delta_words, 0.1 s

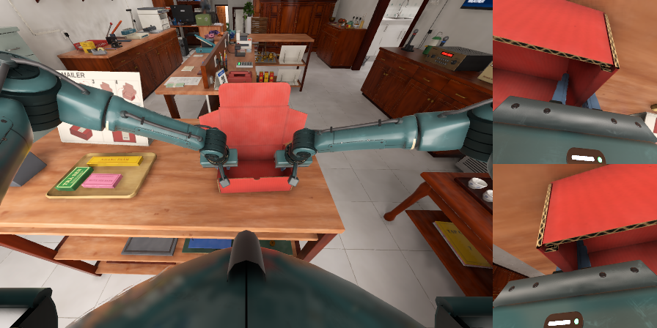R 148 456 428, -2 90 43, -100 0 -5, 9. L -85 439 418, -2 88 47, -100 0 -4, 24. Base. Head 0 46. Camera 480, 0 71 70, 100 0 0

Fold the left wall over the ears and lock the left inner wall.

R left 1 down 5 away 1 tipaway 1 close 9 L left 6 up 1 away 1 tipaway 0 close 9 B500500500 E500500
